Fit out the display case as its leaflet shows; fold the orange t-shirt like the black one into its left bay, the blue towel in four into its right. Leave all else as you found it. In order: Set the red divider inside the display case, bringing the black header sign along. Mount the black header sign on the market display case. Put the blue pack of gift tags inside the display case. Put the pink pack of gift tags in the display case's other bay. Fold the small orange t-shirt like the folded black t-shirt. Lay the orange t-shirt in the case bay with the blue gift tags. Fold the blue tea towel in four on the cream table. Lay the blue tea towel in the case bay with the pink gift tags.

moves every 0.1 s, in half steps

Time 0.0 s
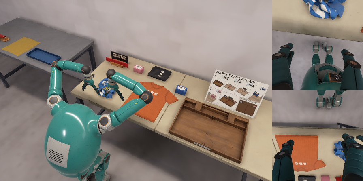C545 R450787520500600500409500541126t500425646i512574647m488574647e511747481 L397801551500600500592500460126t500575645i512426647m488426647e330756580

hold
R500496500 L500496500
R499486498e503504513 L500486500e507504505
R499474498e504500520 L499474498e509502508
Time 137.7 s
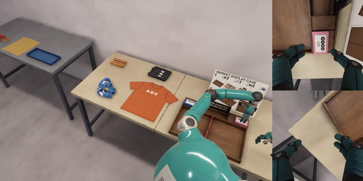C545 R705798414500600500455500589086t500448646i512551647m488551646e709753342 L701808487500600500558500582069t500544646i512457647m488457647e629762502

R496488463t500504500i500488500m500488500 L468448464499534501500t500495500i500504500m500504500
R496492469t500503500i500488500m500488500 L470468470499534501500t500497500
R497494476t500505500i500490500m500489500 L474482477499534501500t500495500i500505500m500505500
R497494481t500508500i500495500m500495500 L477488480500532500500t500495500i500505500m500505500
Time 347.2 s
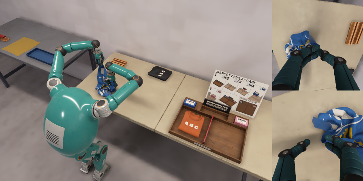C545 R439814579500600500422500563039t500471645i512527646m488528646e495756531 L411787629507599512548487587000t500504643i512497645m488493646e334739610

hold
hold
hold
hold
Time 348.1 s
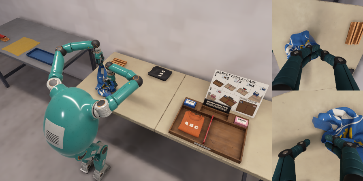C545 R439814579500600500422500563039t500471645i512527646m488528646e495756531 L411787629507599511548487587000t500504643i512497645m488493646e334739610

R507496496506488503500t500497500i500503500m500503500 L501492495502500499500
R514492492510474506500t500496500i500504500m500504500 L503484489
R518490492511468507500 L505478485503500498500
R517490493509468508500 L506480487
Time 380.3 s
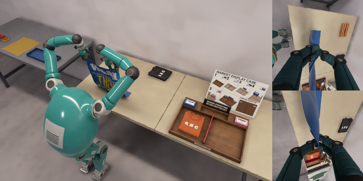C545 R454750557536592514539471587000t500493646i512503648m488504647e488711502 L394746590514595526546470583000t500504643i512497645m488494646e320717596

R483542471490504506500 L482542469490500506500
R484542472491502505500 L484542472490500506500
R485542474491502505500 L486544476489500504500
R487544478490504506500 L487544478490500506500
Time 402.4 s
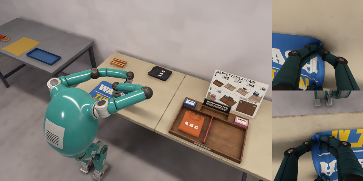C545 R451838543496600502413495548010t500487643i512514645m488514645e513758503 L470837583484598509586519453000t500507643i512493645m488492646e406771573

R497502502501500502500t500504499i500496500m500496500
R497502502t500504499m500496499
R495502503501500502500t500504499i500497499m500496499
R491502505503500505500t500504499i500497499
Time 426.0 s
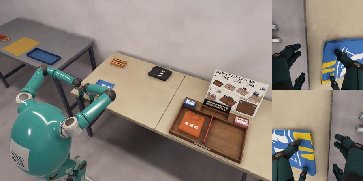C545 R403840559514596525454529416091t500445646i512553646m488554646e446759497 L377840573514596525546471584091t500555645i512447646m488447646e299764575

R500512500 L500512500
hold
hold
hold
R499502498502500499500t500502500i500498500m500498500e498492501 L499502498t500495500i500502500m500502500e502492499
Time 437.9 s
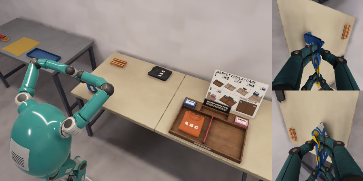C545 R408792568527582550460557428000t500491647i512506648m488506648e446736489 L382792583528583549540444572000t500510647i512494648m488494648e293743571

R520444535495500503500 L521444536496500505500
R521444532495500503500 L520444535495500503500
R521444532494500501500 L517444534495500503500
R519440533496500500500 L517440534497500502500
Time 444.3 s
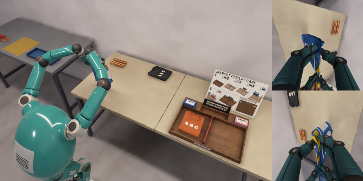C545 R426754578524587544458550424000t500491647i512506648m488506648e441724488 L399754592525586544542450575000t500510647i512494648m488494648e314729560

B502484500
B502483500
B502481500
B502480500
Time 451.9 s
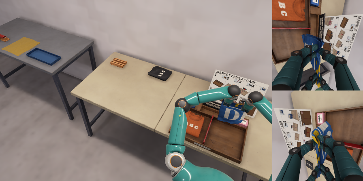C545 R675754465524587544458550424000t500491647i512506648m488506648e691724375 L649754479525586543543450575000t500510647i512494648m488494648e564729448

B501483500
B502484500
B502485500
B501487500
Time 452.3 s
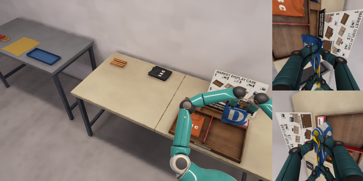C545 R682754462524587544458550424000t500491647i512506648m488506648e697724372 L655754476525586543543450575000t500510647i512494648m488494648e571729445

B501488499
B501489499
B501490500
B501492500
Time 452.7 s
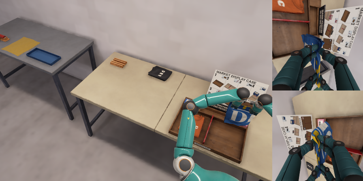C545 R687754459524587544458550424000t500491647i512506648m488506648e702724370 L660754474525586543543450575000t500510647i512494648m488494648e575729443

B501493500
B500494500
B500495500
B500497500
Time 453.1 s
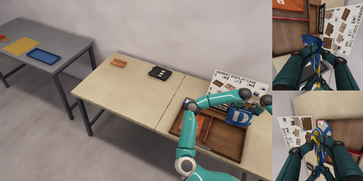C545 R689754458525587544458550424000t500491647i512506648m488506648e704724369 L662754473525586543543450575000t500510647i512494648m488494648e578729441

B500498500
hold
hold
hold
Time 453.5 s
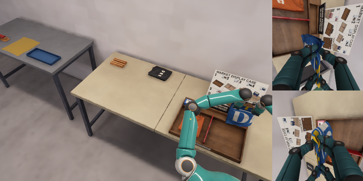C545 R689754458525587544458550424000t500491647i512506648m488506648e705724369 L663754473525586543543450575000t500510647i512494648m488494648e578729441

R500500500 L500500500
hold
hold
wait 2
R498510517 L498508517
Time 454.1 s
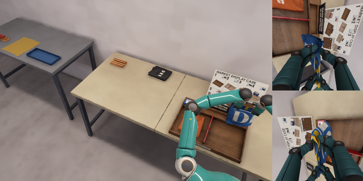C545 R689754459525587544458550425000t500491647i512506648m488506648e705724369 L663754473525586543543450575000t500510647i512494648m488494648e578729441

R499522533498500501500 L498516536498500501500
R498528540 L498522543
R499526538498500501500 L498522540498500501500
R500526532 L499522533498498501500
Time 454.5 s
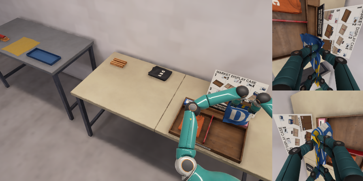C545 R689760467524588542457548424000t500491647i512506648m488506648e700728375 L662759482525587542543451576000t500510647i512494648m488494648e579732443

R501526530 L499522531498498501500
R502526527500500500500 L499524526499500503500
R502528522498500501500 L502524522
R503528517 L503524517498500501500
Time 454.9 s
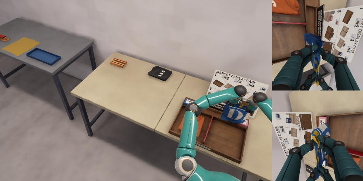C545 R689765472523588541457548423000t500491647i512506648m488506648e696733379 L663764487523588541544452576000t500510647i512494648m488494648e581735444

R504528511 L503524512
R505530509 L503526510
R505530509 L504528507
R504530507 L504530507
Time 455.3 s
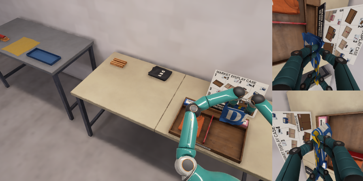C545 R690773475523588541457547423000t500491647i512506648m488506648e697736381 L663770489523588541544453577000t500510647i512494648m488494648e581738445

R503530505 L502530508
R503530505e504508502 L501530506
R505530504e505508501 L502530503
R504530502e506510503 L501532502
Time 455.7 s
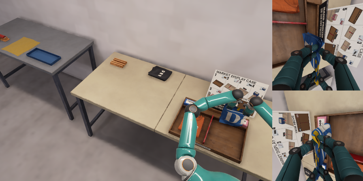C545 R690779476523588541457548423000t500491647i512506648m488506648e698739381 L664777490523588541544453577000t500510647i512494648m488494648e581741446

R503530501 L501530502
R500520500 L501520502
R500506500
hold
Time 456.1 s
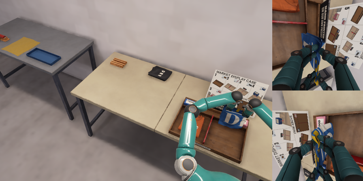C545 R690783476523588541457547423000t500491647i512506648m488506648e699740382 L664780490523588541544453577000t500510647i512494648m488494648e580743447

hold
hold
hold
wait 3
R497508495 L495510496502500499500
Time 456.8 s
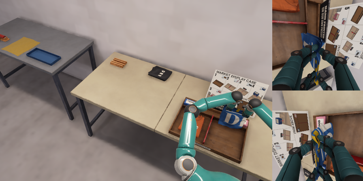C545 R690783476523588541457547423000t500491647i512506648m488506648e699740381 L664780490523588541544453577000t500510647i512494648m488494648e581743447

R494518490 L492518491
R492522486502500499500 L490522487502500499500
R493520483 L490518483503500498500
R489518477502500499500 L485518479
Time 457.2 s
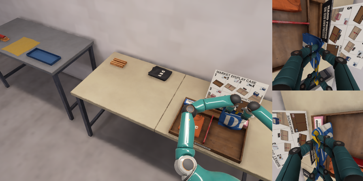C545 R689787473524588542457548424000t500491647i512506648m488506648e702741380 L663784488524587543543451576000t500510647i512494648m488494648e576744448

R485514471 L482516473502500499500
R483514471502500499500 L479516468502498499500
R482514469503500498500 L480514466502498499500
R483516468e516490484 L481516467502500499500
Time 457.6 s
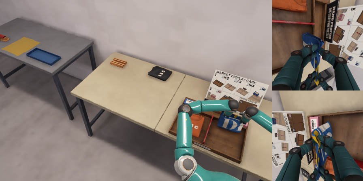C545 R685790467525586544458551425000t500491647i512506648m488506648e707740377 L659788481525586544542449575000t500510647i512494648m488494648e571745449

R482518469502500499500 L481518467502500499500e473498502
R483520471502500499500 L480520470502500499500e475496501
R483520471502500499500 L482520469502500499500
R485524471502500499500 L483524471502500499500
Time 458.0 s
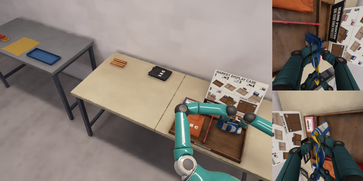C545 R681794460526585546458552426000t500491647i512506648m488506648e710739374 L655792474526585546542447574000t500510647i512494648m488494648e566745450

R487524473503500498500 L483526471503500498500
R484528472 L481528472
R484528472502500499500 L481528472502500499500
R487528473503500498500 L484530472502500499500
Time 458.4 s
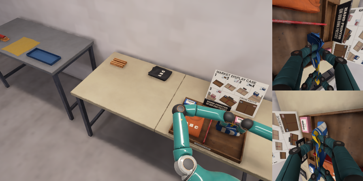C545 R678800454527584547459554427000t500491647i512506648m488506648e712739373 L651798468527584548541445573000t500510647i512494648m488494648e562746450

R488528475 L485530474502500499500
R491518484 L491518484502500499500
L495506496
hold
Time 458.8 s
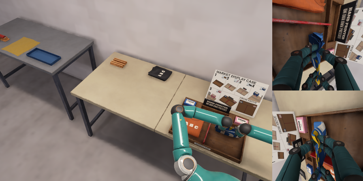C545 R676803450527583549459556428000t500491647i512506648m488506648e713740372 L649802464528583549540444572000t500510647i512494648m488494648e561748451

L500500500
hold
hold
hold
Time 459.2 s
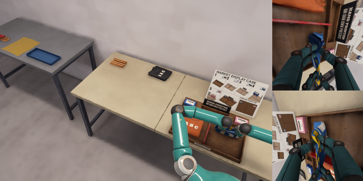C545 R676803450527583548459555427000t500491647i512506648m488506648e713740372 L649802464527583549540444572000t500510647i512494648m488494648e561748451

hold
hold
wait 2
R494514490502500499500 L494514490502500499500
R489528477503500498500 L487528478
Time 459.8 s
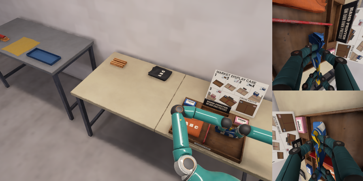C545 R676804450527583549459556428000t500491647i512506648m488506648e713741372 L649803463528583549540443572000t500510647i512494648m488494648e561748451

R485534471505500497500 L485534474503500498500
R487530473 L486532476503500498500
R486530476502500496500 L486532476503500498500e497508502
R487530478502500496500e494502506 L487532478503500498500e499506503
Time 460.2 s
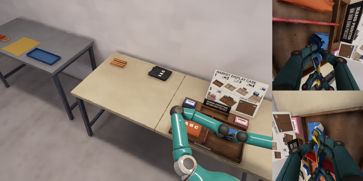C545 R672812443530581551461559430000t500491647i512506648m488506648e713743373 L646811457529581552540441570000t500510647i512494648m488494648e560751451

R488528479503500498500 L488530479503500498500
R489524481505500497500 L488526479503500498500
R492528482503500498500 L489528481
R490526483503500498500 L491526484503500498500
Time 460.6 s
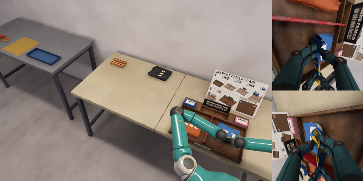C545 R670818439531578554462562432000t500491647i512506648m488506648e712745375 L643817453530579554539438569000t500510647i512494648m488494648e560754452

R491524484503500498500 L491526484503500498500
R491522484503500498500 L489524486503500498500
R491520484503500498500 L491524484503500498500
R492522486 L492524486503500498500
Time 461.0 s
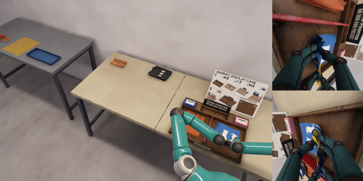C545 R668823436532576556463565433000t500491647i512506648m488506648e711747376 L642822450531577556538436567000t500510647i512494648m488494648e561758453

R493522488503500498500 L493520488503500498500
R493520488 L493520488
R494518490503500498500 L493520488503500498500
R495516491503500498500 L494518490
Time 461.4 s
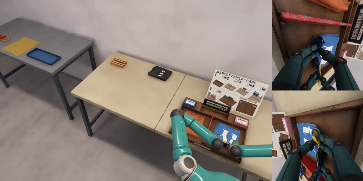C545 R667827434533575558464567435000t500491647i512506648m488506648e710750378 L640827447533575558537434565000t500510647i512494648m488494648e562762453

R497510495 L497512495
R499504498 Le502498499
hold
hold
